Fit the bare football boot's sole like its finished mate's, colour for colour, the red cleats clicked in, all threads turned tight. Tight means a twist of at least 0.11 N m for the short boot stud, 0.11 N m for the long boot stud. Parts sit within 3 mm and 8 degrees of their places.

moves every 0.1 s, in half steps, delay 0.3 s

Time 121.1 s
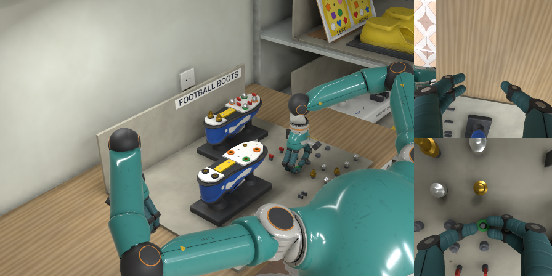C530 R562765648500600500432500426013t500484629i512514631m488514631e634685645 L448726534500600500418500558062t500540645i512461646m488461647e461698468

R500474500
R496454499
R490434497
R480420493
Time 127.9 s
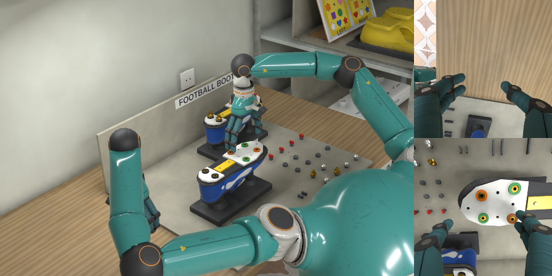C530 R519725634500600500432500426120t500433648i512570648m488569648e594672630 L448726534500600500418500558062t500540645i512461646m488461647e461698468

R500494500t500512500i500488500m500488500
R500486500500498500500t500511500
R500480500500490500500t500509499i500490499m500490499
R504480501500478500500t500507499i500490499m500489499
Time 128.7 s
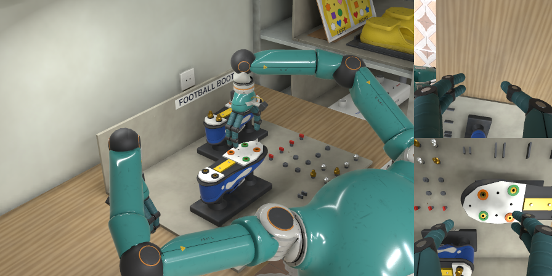C530 R519721634500600500442500418097t500441646i512556647m488555646e595671629 L448726534500600500418500558062t500540645i512461646m488461647e461698468

R549512512498404499500t500508500i500488500m500488500
R554516511500404500500t500508500i500488500m500488500
R556518512500406500500t500509500i500488500m500488500
R556522512501406498500t500509500i500488500m500488500e552518524
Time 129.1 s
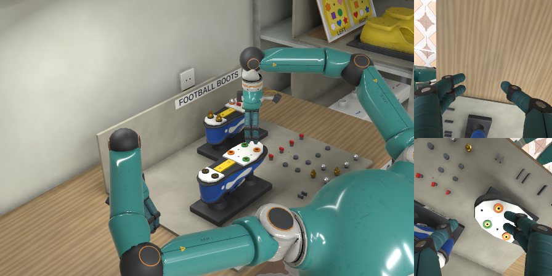C530 R528721636500600500504500400075t500449646i512541647m488541646e604674635 L448726534500600500418500558062t500540645i512461646m488461647e461698468

R554524511501404498500t500510500i500490500m500494500e553522523
R554524511498404499500t500512500i500495500m500495500e553522520
R555526514498406499500t500512500i500496500m500496500
R553526513498406499500t500512500
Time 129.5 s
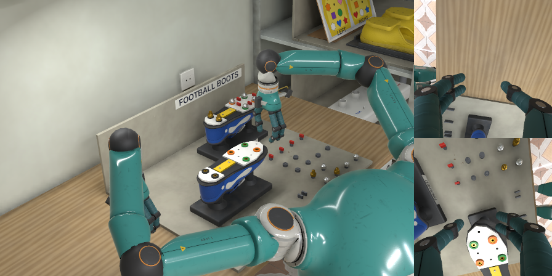C530 R538725638500600500562500421053t500458646i512529647m488528647e613677640 L448726534501600500418500558062t500540645i512461646m488461647e461698468

R553528510498404499500t500503499i500496499m500496499
R553528510500404500500t500503500i500499500m500499500
R552528512500404500500t500503500i500499500m500499500
R552530512500404497500t500507498i500497499m500497499e552522504
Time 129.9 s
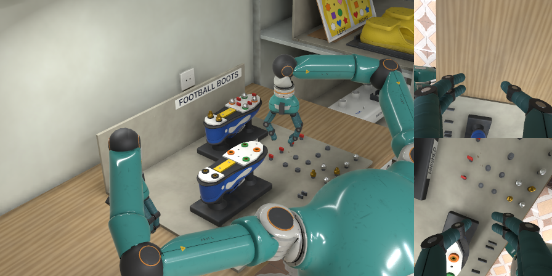C530 R552731641500600500600500491031t500474646i512522647m488522647e627685645 L448726534501600500418500558062t500540645i512461646m488461647e461698468

R552532512500404497500t500502500i500501500m500501500e553516500
R552532512500404500500
R550532510498404499500
R547534511498404499500
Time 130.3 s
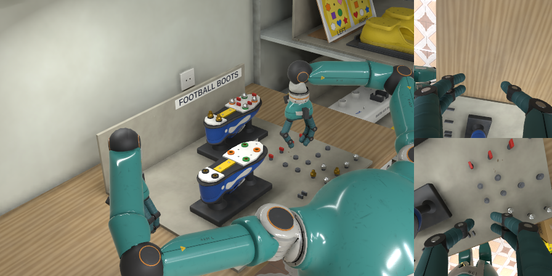C530 R563738644500600500581500558024t500478645i512520646m488520646e639690646 L448726534501600500418500558062t500540645i512461646m488461647e461698468

R543534510500404500500
R538532509500404500500
R534528508498404499500e533512493
R528528506498404499500e529506492
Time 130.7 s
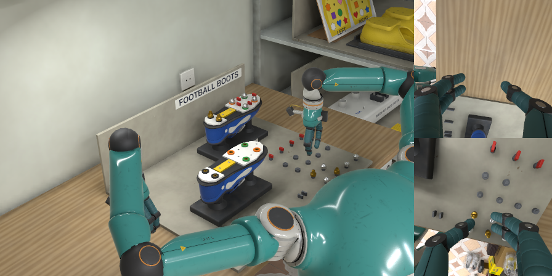C530 R574745646500600500522500597028t500477646i512522646m488522646e650696646 L448726534501600500418500558062t500540645i512461646m488461647e461698468

R522526504500404500500
R518524503501408498500
R513520503498422499500
R509518502498440499500
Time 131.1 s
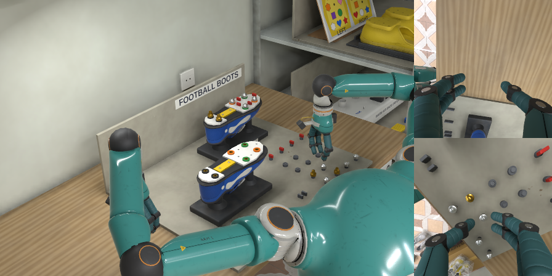C530 R581751648500600500453500588028t500477646i512522646m488522646e656698644 L448726534501600500418500558062t500540645i512461646m488461647e461698468

R504514501500464500500
R500508500500484500500
R500504500
hold
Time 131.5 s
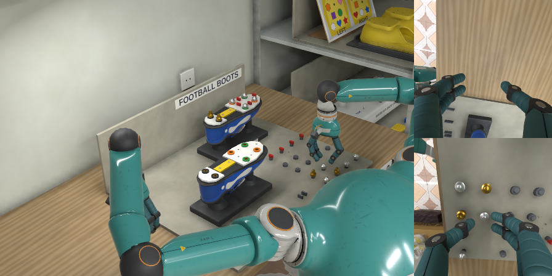C530 R583755648500600500417500555028t500477646i512522646m488522646e658700644 L448726534500600500418500558062t500540645i512461646m488461647e461698468

R500500500
hold
hold
R500512500
